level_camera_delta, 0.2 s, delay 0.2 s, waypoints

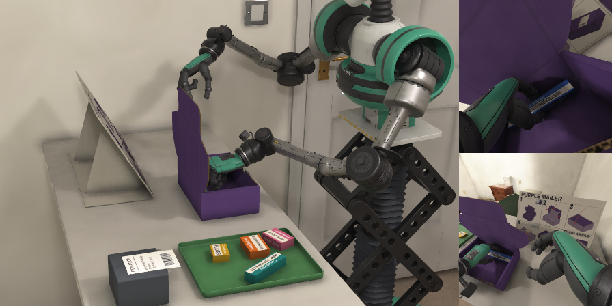R -83 673 2105, 18 81 -55, -95 -1 -32, 36, tips 15 22 124, 23 73 125, 6 72 125, -10 40 66, -21 39 60. L -57 876 1866, -39 91 -13, 87 41 29, 25, tips 14 -28 123, 24 -68 125, 6 -68 126, -10 -43 56, -22 -42 50. Base. Camera 900, 1 38 93, 100 -2 0

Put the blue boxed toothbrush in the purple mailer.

R499500500502500500499t500499500i500500500m500500500r500499500l501500500 L501495500500500500502t500501500i500499500m500499500r500501500l501500501 B500499500
